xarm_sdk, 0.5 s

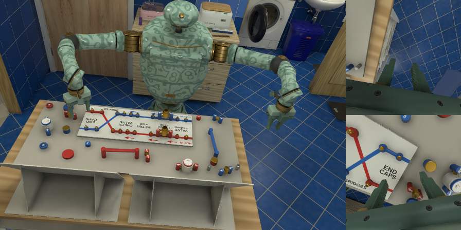R 482 -425 111, 0 1 -100, 67 -75 -1, 69. L 512 477 173, -1 1 -100, -12 99 1, 34. Base. Camera 1433 -48 1045, -73 5 -68, -4 99 11
right.set_servo_cartesian([481.8, -425.4, 111.0, -179.5, -0.3, 41.7])
right.set_gripper_position(530)
left.set_servo_cartesian([511.6, 477.4, 172.9, 179.5, -0.4, -173.0])
left.set_gripper_position(265)
base.move(0.0, 0.0, 0.0)

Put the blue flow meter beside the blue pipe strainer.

right.set_servo_cartesian([514.8, -552.0, 102.4, -179.8, -0.1, 26.5])
left.set_servo_cartesian([511.5, 477.5, 172.8, 179.5, -0.4, -173.0])
base.move(0.0, -0.1, 0.0)
